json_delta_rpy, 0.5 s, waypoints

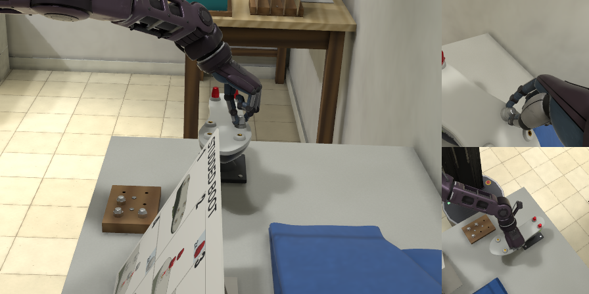R 642 -89 968, 0 -1 -100, 100 0 0, 0, tips 6 30 105, 21 48 105, 6 37 60, -8 33 54, -18 33 48. Base. Camera 583 -1344 1499, 2 90 -43, 100 0 4

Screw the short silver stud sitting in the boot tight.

{"arm": {"position": {"x": -0.2, "y": 0.6, "z": -0.1}, "grip": 0.01, "thumb": {"thumb_x": 11.0, "thumb_y": 13.2, "thumb_z": -5.5}, "index": {"index_x": -4.6, "index_y": -11.3, "index_z": -4.8}, "middle": {"middle_x": 0.0, "middle_y": 0.0, "middle_z": -0.7}, "ring": {"ring_x": 0.0, "ring_y": 0.0, "ring_z": -0.3}, "little": {"little_x": 0.2, "little_y": 0.0, "little_z": 0.0}}, "base": {"forward": -0.2, "left": -0.1, "turn_left": 0.0}}
